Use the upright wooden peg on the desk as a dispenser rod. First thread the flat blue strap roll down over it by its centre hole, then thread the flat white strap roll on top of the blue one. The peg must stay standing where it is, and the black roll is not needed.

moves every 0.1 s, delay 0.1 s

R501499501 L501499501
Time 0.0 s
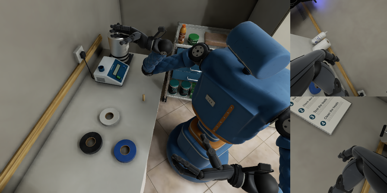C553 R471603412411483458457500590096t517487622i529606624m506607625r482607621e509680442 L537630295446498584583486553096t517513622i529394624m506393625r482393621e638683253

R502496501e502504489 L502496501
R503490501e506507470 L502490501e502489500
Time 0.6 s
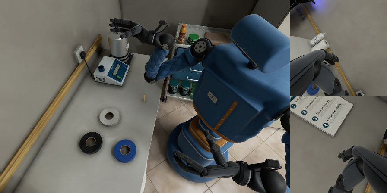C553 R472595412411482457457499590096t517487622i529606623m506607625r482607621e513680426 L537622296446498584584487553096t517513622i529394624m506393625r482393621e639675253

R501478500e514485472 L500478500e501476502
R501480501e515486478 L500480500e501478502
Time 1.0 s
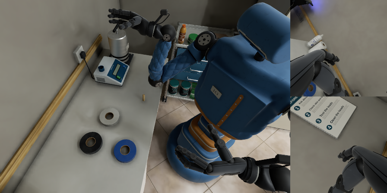C553 R472585412411482457457499590096t517487622i529606623m506607625r482607621e519673413 L537612296446498584584487553096t517513622i529394624m506393625r482393621e640664253

R501480500e515482478 L501481501e501479502
R501481501e516482479 L501482500e502480503
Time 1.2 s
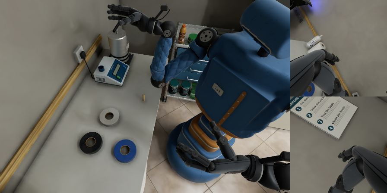C553 R472580412411482457457499590096t517487622i529606623m506607625r482607621e524666405 L537607296446498584584487553096t517513622i529394624m506393625r482393621e641657254

R500481501e519480475 L500481501e501479502
R500483500e522480472 L500482501e502478502
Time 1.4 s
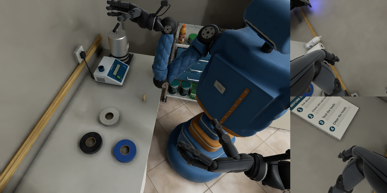C553 R472577412411482457457499590096t517487622i529606623m506607625r482607621e525664403 L537604296446498584584487553096t517513622i529394624m506393625r482393621e641654254

R500489500e525484474 L500488500500500499500e504482503
R500496500e520490478 Le502491502
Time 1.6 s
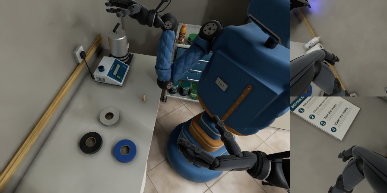C553 R472573412411482457457499590096t517487622i529606623m506607625r482607621e530660397 L537600296446498584584487553096t517513622i529394624m506393625r482393621e642649254

Re509496487 L500499501
hold
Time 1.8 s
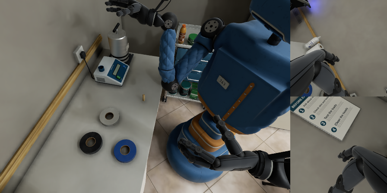C553 R472573412411483457457499590096t517487622i529606623m506607625r482607621e535658392 L537600295446498584584486553096t517513622i529394624m506393625r482393621e643647255

R500498502
hold
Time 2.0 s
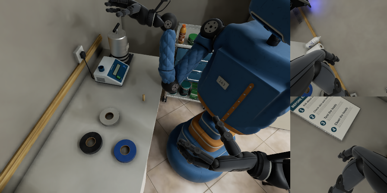C553 R471573411411483457457499590096t517487622i529606623m506607625r482607621e535657391 L536601295446498584584486553096t517513622i529394624m506393625r482393621e643647255

hold
R501498501500500499500t500496499i501505498m500502499r500501500
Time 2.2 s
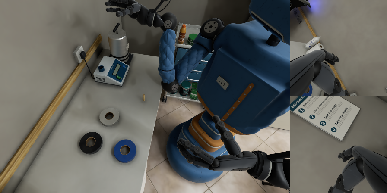C553 R471573412411482457457499590096t517487622i529606623m506607625r482607621e535657391 L537600295446498584584486553096t517513622i529394624m506393625r482393621e643647255

Rt500488495i501514493m500509495r499506497 L501499501
R501499501t500482490i502518489m500514491r499514492
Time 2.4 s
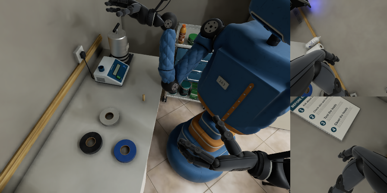C553 R471573412411483457457500590096t517485621i529608623m506608624r482607621e535657391 L537600295446498584584486553096t517513622i529394624m506393625r482393621e643647255

Rt500481487i502517487m500521485r498516489
Rt500486489i502514487m500515488r498517487
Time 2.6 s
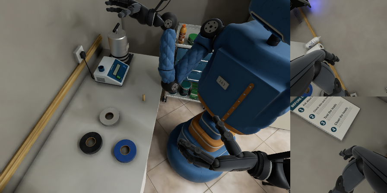C553 R471573412411483457457500590096t517471613i531622616m506620616r481619614e535657391 L537600295446498584584486553096t517513622i529394624m506393625r482393621e643647255

Rt500492493i501505494m500511492
Ri501505494m500504496r499507493
